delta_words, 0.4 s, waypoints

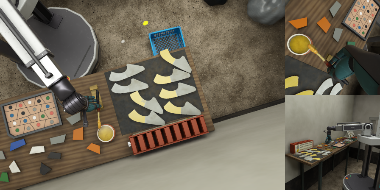R -215 1241 58, 65 75 12, -75 66 -7, 6, tips 16 38 121, 21 61 122, 4 56 123, -13 54 119, -28 56 107. Base. Camera 2144, 0 100 9, 100 0 0

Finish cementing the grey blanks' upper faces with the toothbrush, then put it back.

R right 9 up 4 near 20 tipaway 6 cw 4 tipright 15 close 5t499513495i500493498m500492496r500499499l500500500
